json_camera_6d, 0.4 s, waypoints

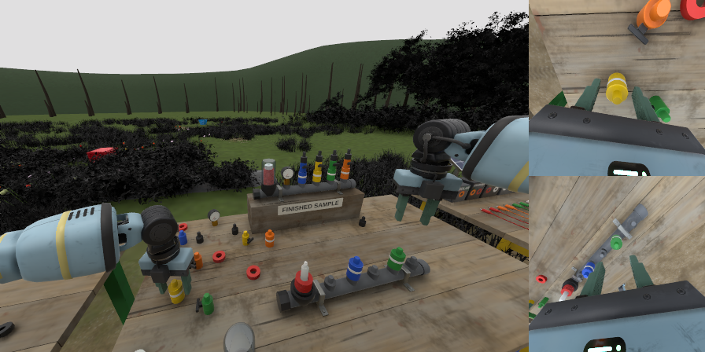R 381 107 456, 1 93 37, 95 11 -30, 45. L -240 303 477, 1 93 37, 100 0 -3, 57. Base. Camera 498, 0 -93 -37
{"right": {"position": [0.381, 0.107, 0.456], "rotation": [0.321, -0.350, 0.880, 0.947, 0.107, -0.303], "gripper": 0.045}, "left": {"position": [-0.240, 0.303, 0.477], "rotation": [0.025, -0.370, 0.929, 1.000, 0.004, -0.025], "gripper": 0.057}, "base": [0.000, 0.000, 0.000]}

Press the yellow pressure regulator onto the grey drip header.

{"right": {"position": [0.381, 0.107, 0.456], "rotation": [0.321, -0.351, 0.880, 0.947, 0.107, -0.303], "gripper": 0.045}, "left": {"position": [-0.240, 0.303, 0.477], "rotation": [0.025, -0.370, 0.929, 1.000, 0.004, -0.026], "gripper": 0.017}, "base": [0.000, 0.000, 0.000]}
